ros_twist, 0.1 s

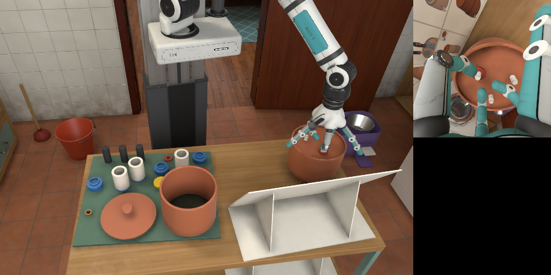R 595 348 165, 9 -2 -100, -89 44 -9, 35, tips 0 -26 132, 106 -35 135, 15 21 132, -15 21 132, -111 -36 130. Base. Camera 1265 -246 922, -71 21 -67, 28 96 1

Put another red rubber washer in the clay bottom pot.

twist: {linear: {x: -0.067, y: -0.220, z: -0.004}, angular: {x: 0.07, y: 0.06, z: -0.40}}
gripper: {position: 0.035}
thumb: {thumb_x: 0.000, thumb_y: 0.000, thumb_z: 0.000}
index: {index_x: 0.015, index_y: -0.002, index_z: -0.016}
middle: {middle_x: 0.000, middle_y: 0.000, middle_z: 0.000}
ring: {ring_x: 0.000, ring_y: 0.000, ring_z: 0.000}
little: {little_x: 0.000, little_y: 0.000, little_z: 0.000}
cmd_vel: {linear: {x: 0.000, y: 0.000}, angular: {z: 0.00}}
